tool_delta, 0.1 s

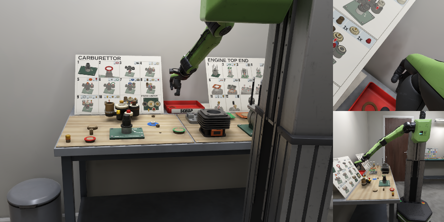R 48 331 1518, -9 97 21, -28 -23 93, 33, tips 15 14 109, 15 80 110, 6 44 74, -10 40 66. Base. Camera 414, 1 27 96, 100 -4 0

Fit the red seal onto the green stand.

R508466489502493505499t500500500m500500500r500500500 B500500500
